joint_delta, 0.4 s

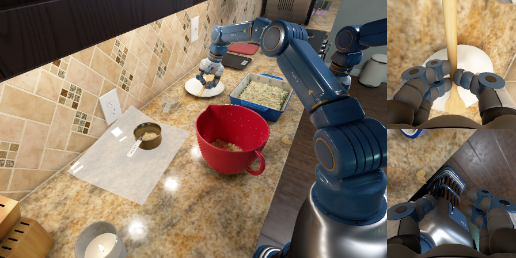R joints -72 53 -26 85 9 61 93, 326 233 1068, 1 0 -100, 70 -71 1, 44, tips 0 -34 116, 15 33 117, -15 33 118. L joints 35 49 -37 50 4 64 -133, 375 702 985, -12 20 -97, -20 96 22, 1, tips 0 13 108, 15 -9 112, -15 -10 111. Torso joints 213. Camera -435 306 1491, 65 37 -66, 50 -86 1

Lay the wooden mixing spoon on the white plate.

R500501500499500501500501t500499500i500500500m500501499 L528539514453507501491499t500495497i500504497m501505497
